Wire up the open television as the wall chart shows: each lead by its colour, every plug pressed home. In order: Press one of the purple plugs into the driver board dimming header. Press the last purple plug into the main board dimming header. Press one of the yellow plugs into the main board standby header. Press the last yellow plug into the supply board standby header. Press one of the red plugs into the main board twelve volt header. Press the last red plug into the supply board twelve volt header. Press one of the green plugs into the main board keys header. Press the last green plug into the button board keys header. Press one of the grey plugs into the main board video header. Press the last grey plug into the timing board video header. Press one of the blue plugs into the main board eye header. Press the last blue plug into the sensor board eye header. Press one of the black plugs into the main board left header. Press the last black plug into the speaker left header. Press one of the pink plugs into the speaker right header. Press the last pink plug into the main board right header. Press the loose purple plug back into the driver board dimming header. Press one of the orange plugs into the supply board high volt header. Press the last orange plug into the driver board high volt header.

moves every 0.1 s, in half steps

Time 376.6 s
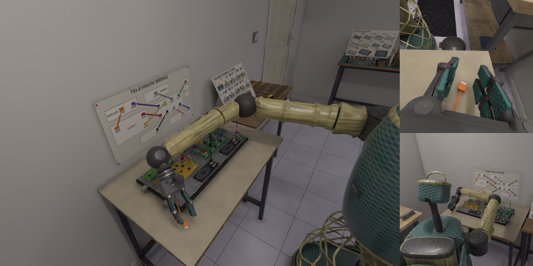C534 R476658359540571441417500444040e547610469

hold
hold
R499502498509502505491
R498506496517506510500
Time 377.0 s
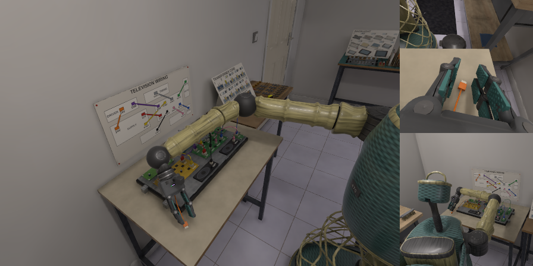C534 R476659359537574444417500445031e547609469

R499510494525510517500
R502516495533512520500
R500514496532512519500
R498512495526510515500
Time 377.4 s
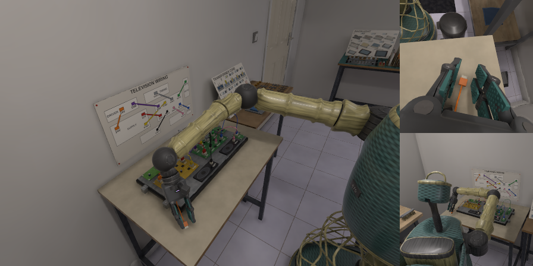C534 R476662358522589459412500453031e547597467

R498518496517506508500
R500526500509502505500
R500528500e497498493
R502522499e498500496
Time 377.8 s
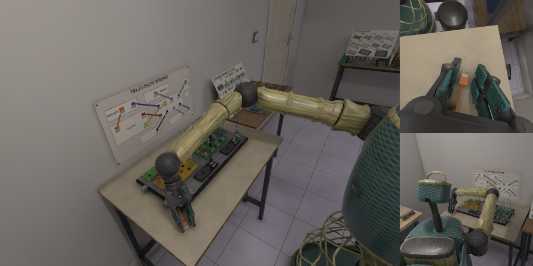C534 R476668358519592464411500454031e546594465

Re501504502
R500502500
R500500500
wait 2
R500500500
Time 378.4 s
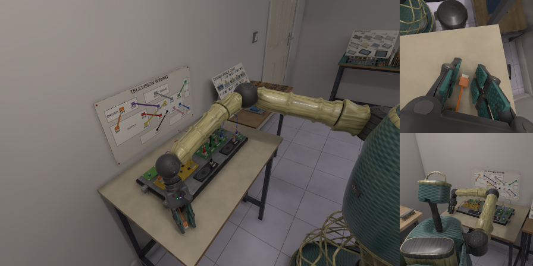C534 R476669357519592464411500454031e546595465

R499500498500502500483
hold
R502500499
hold
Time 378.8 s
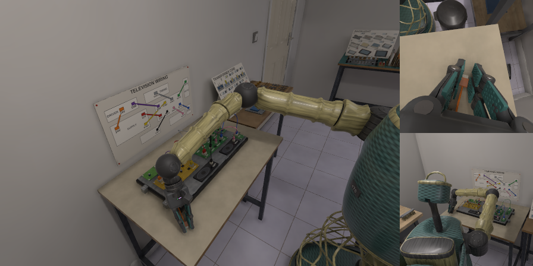C534 R476669357518592464411500455017e546595465

R500498500
R497482503503498501500
R493462510505496502490
R483432527511494506500
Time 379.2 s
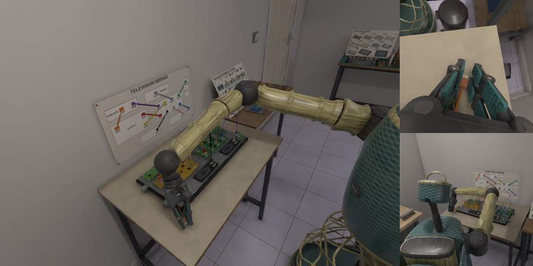C534 R475663359518593467412500453017e546592465

R471406548517490510500
R456390574524486514500
R445388594530484518500
R438388606530482519500
